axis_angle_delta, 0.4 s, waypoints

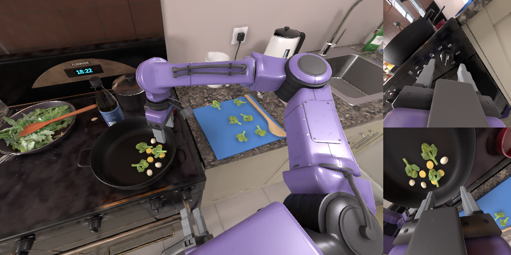R 466 -103 1018, 0 1 -100, 72 -69 0, 61. L 238 -89 848, 99 -17 0, -11 -63 -77, 56. Base. Head -26 50. Camera 119 -33 1445, 58 -28 -77, -44 -90 0

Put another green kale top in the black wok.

right position: 0.5 -17.0 -0.3; rotation: -0.02 0.03 -1.00 12.0
left position: 0.0 0.0 0.0
base: 0.0 0.0 0.0
head: 0.1 0.0
